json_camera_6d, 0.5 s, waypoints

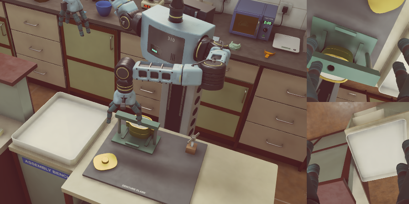R -340 -324 1400, -7 77 63, 80 42 -43, 112, tips 19 -66 131, 19 66 131, -19 66 131, -19 -66 131. L -113 65 1279, -6 83 55, -100 -6 -2, 104, tips 19 60 131, 19 -60 131, -19 -61 131, -19 61 132. Base. Camera 1036, 7 -77 -63
{"right": {"position": [-0.340, -0.324, 1.400], "rotation": [0.602, -0.475, 0.642, 0.796, 0.424, -0.433], "gripper": 0.112, "thumb": [0.019, -0.066, 0.131], "index": [0.019, 0.066, 0.131], "middle": [-0.019, 0.066, 0.131], "ring": [-0.019, -0.066, 0.131]}, "left": {"position": [-0.113, 0.065, 1.279], "rotation": [-0.020, 0.551, -0.834, -0.998, -0.061, -0.016], "gripper": 0.104, "thumb": [0.019, 0.060, 0.131], "index": [0.019, -0.060, 0.131], "middle": [-0.019, -0.061, 0.131], "ring": [-0.019, 0.061, 0.132]}, "base": [0.000, 0.000, 0.000]}

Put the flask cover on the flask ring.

{"right": {"position": [-0.340, -0.324, 1.400], "rotation": [0.602, -0.476, 0.641, 0.796, 0.424, -0.432], "gripper": 0.112, "thumb": [0.019, -0.066, 0.131], "index": [0.019, 0.066, 0.131], "middle": [-0.019, 0.066, 0.131], "ring": [-0.019, -0.066, 0.131]}, "left": {"position": [-0.186, 0.195, 1.250], "rotation": [0.289, 0.619, -0.730, -0.955, 0.132, -0.266], "gripper": 0.104, "thumb": [0.019, 0.061, 0.131], "index": [0.019, -0.061, 0.131], "middle": [-0.019, -0.061, 0.131], "ring": [-0.019, 0.061, 0.132]}, "base": [0.000, 0.000, 0.000]}
